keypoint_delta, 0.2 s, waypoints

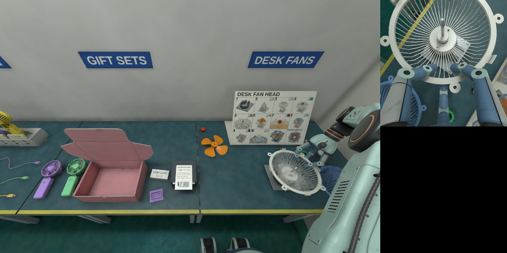R 538 603 326, -43 86 -28, -11 25 96, 32, tips 0 -24 146, 21 12 146, -21 12 146. Base. Camera 708, 0 74 67, 100 0 0

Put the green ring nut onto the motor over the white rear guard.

R501499500500499494499502505t500494500i506503500m495503500 B500500500
